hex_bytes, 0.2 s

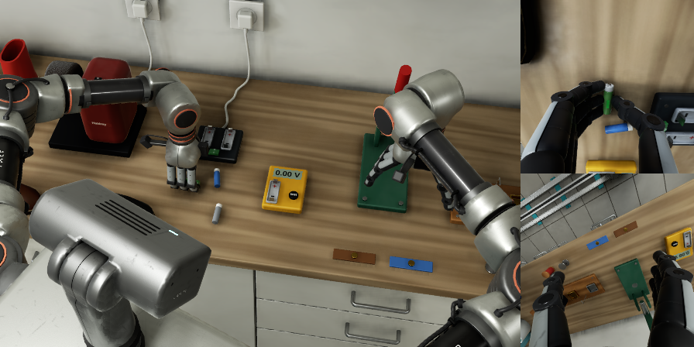R 274 1038 811, 0 100 0, -86 0 50, 126, tips 0 -75 145, 23 74 147, 0 74 147, -23 74 147. L -171 1267 1016, 0 100 0, 23 0 97, 9, tips 0 15 145, 23 -12 146, 0 -12 147, -23 -12 147. Camera 1285, 0 78 63, 100 1 0

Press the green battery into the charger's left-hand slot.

800801800800800800000800800800800800800800800800800800800801800800800800800FFF8007D57E58008167F78008177F88008167F8
